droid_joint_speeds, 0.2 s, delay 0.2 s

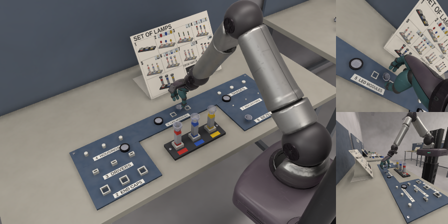R joints 10 52 -1 96 -7 -5 7, 627 -92 60, -1 0 -100, 98 -18 -1, 42, tips 15 18 125, 24 75 125, 6 75 126, -10 41 66, -21 39 60. Torso joints 806. Camera -89 574 962, 55 -46 -70, -67 -75 -3

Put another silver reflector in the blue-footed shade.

[0.00, 0.00, 0.00, 0.00, 0.00, 0.00, 0.00, 0.57, 0.000, 0.000, 0.000, 0.000, 0.000, 0.000, 0.000, 0.000, 0.000, 0.000, 0.000, 0.000, 0.000, 0.000, 0.000, 0.000]
